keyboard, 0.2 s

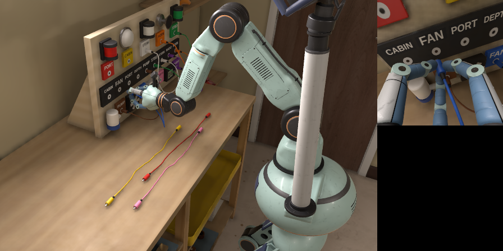R -194 707 1266, -80 17 58, 51 69 51, 8, tips 0 -13 144, 9 7 144, -9 6 143. Base. Camera 877, 2 56 83, 100 -4 0

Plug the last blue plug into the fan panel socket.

> z14 thumb 0 1 -1 index -1 -1 -2 middle 2 -1 -2
